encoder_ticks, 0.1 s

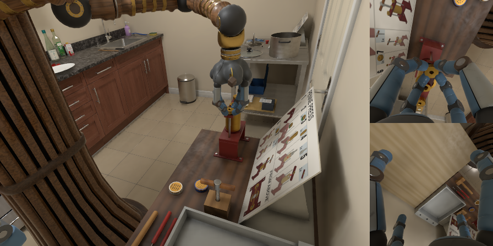R joints -34 100 85 119 79 90 5, 550 -435 368, 0 0 -100, 0 100 0, 195, tips 0 -110 179, 109 0 179, 0 109 179, -109 0 179. L joints 58 89 -98 111 -94 83 -64, 635 297 216, 0 0 -100, -46 -89 0, 23, tips 0 21 178, 20 -2 178, -3 -21 178, -21 2 178. Torso joints 430. Camera 809 -354 590, -41 74 -53, 90 43 -10
1660,3181,3013,3400,2950,3070,2104,195,0,-110,179,109,0,179,0,109,179,-109,0,179,2710,3060,935,3313,978,2990,1320,23,0,21,178,20,-2,178,-3,-21,178,-21,2,178,430

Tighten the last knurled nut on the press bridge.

1660,3181,3013,3400,2950,3070,2104,195,0,-110,179,109,0,179,0,109,179,-109,0,179,2711,3061,935,3313,978,2990,1312,7,0,15,175,12,2,174,1,-12,174,-12,-2,174,430
